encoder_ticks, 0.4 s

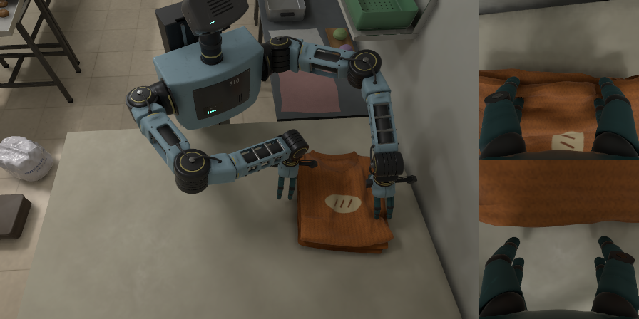R joints 92 -1 -98 89 -88 82 -60, 381 97 51, 0 0 -100, 85 -52 0, 112, tips 18 -66 131, 19 66 131, -19 66 131, -19 -66 131. L joints 104 41 -117 74 -90 76 1, 597 328 76, 14 22 -96, 85 -52 0, 112, tips 19 66 131, 19 -66 131, -19 -66 131, -19 66 131. Torso joints 621. Base. Camera 745 -281 1023, -45 25 -86, 48 88 0
3097,2041,930,3056,1049,2976,1369,112,18,-66,131,19,66,131,-19,66,131,-19,-66,131,3235,2515,722,2892,1018,2917,2062,112,19,66,131,19,-66,131,-19,-66,131,-19,66,131,621,0,0,2048

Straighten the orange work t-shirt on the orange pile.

3096,2040,930,3055,1049,2976,1369,112,18,-66,131,19,66,131,-19,66,131,-19,-66,131,3230,2510,719,2868,1009,2911,2046,112,19,66,131,19,-66,131,-19,-66,131,-19,66,131,621,0,0,2048
